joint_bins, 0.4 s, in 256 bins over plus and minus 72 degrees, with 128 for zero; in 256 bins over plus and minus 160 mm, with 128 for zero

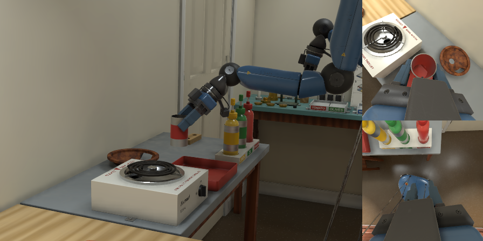R joints -25 -12 134 0 -107 0, 366 -87 266, 24 11 -97, 41 -91 0, 32. L joints 20 2 94 -28 -57 40, 526 470 187, 44 58 -68, 80 -60 0, 57. Torso joints 845. Base. Camera -389 1711 521, 58 -79 -21, -80 -60 2

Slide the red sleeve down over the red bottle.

129 129 126 128 128 128 86 128 129 126 128 128 128 128 128 127 128 128
